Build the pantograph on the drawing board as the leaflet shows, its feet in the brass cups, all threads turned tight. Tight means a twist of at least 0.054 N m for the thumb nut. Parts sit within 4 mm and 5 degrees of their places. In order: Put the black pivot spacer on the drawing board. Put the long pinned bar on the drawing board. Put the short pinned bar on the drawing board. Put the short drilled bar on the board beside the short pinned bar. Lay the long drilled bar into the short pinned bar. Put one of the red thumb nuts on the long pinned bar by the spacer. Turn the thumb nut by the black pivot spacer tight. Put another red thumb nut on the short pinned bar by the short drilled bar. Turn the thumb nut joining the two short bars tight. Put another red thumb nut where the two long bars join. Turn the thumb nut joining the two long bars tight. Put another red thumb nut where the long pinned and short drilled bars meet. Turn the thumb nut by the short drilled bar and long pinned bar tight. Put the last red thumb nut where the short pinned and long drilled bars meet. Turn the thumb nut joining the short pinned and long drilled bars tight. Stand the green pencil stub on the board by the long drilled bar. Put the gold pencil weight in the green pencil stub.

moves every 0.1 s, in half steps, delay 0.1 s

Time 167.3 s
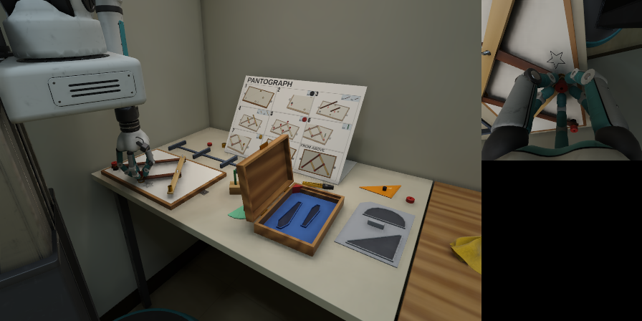C525 R411609457500600500401500515027t500478647i521493647m513518646r487518646l479493646e411445459

R500498500501394502500
R502498499500396500500
R500498497502396499500
R500500497502394499500t500503500i497501500m499498500r501498500l502501500
R500498497500394500500t500505500i495501500m497496500r503497500l504502500
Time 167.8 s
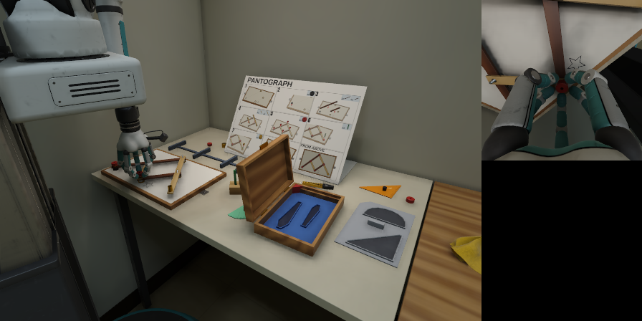C525 R411609457500600500432500426027t500478647i521493647m513518646r487518646l479493646e411445459

R499498498500406500500t500505500i495502500r503497500l504502500
R500498500500446500500t500505500i495502500m497496500r503496500l505502500
R500500497500482500500t500501500i499500500m499498500r503496500l505501500
Rt500503498i496501498m498496498r502497498l503501498
R500500497t500506496i491502495m495492495r504494495l507502495
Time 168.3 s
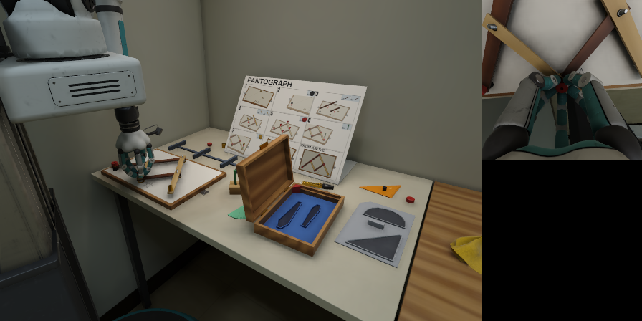C525 R411609457500600500490500401019t500483648i517495647m510515647r490514647l483495647e411445458

R502500499500508500500t500508496i490503494m494492494r505494495l508503494
R502500499500544500500t500505497i493502496m497495496r503496497l505502497
R499500498500584500500i494502497m497495497
R499500498500604500500l506501497
R500500497500606500500t500506497i492502496m495493496r504494496l507501496
